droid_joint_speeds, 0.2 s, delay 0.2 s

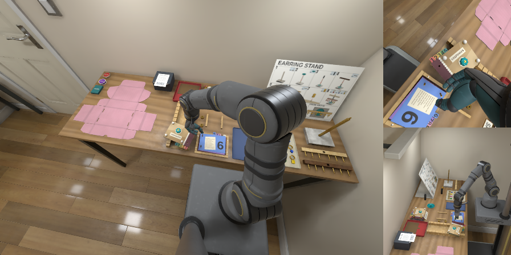R joints -21 22 19 114 -15 49 -29, 334 190 102, -10 -66 -75, 16 73 -66, 27, tips 13 20 105, 17 59 105, 3 60 105. Torso joints 553. Base. Head 9 60. Camera 6 170 709, 50 8 -86, 16 -99 0

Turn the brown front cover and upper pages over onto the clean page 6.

[-0.13, -0.06, 0.26, 0.15, -0.24, -0.07, -0.63, 0.66, 0.000, 0.000, 0.000, 0.000, 0.000, 0.000, 0.000, 0.000, 0.000, 0.000, 0.000, 0.000, 0.00, 0.00, 0.00]
